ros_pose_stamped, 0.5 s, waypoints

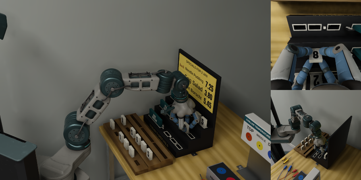R 558 -365 109, 23 -10 -97, 96 16 21, 32, tips 0 -26 157, 25 0 157, 0 25 157, -25 0 156. Base. Camera -805 -851 1101, 76 42 -49, 49 -87 0
pose: {position: {x: 0.5578, y: -0.3650, z: 0.1092}, orientation: {x: 0.647, y: 0.753, z: 0.036, w: 0.119}}
gripper: {position: 0.0322}
thumb: {thumb_x: 0.0000, thumb_y: -0.0257, thumb_z: 0.1571}
index: {index_x: 0.0255, index_y: 0.0000, index_z: 0.1570}
middle: {middle_x: 0.0000, middle_y: 0.0255, middle_z: 0.1571}
ring: {ring_x: -0.0249, ring_y: 0.0000, ring_z: 0.1565}
base: {forward: 0.0000, left: 0.0000, turn_left: 0.000}

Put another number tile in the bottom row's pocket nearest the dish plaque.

pose: {position: {x: 0.5674, y: -0.3200, z: 0.1441}, orientation: {x: 0.641, y: 0.749, z: 0.038, w: 0.161}}
gripper: {position: 0.0358}
thumb: {thumb_x: 0.0000, thumb_y: -0.0269, thumb_z: 0.1573}
index: {index_x: 0.0271, index_y: 0.0000, index_z: 0.1575}
middle: {middle_x: 0.0000, middle_y: 0.0272, middle_z: 0.1573}
ring: {ring_x: -0.0270, ring_y: 0.0000, ring_z: 0.1571}
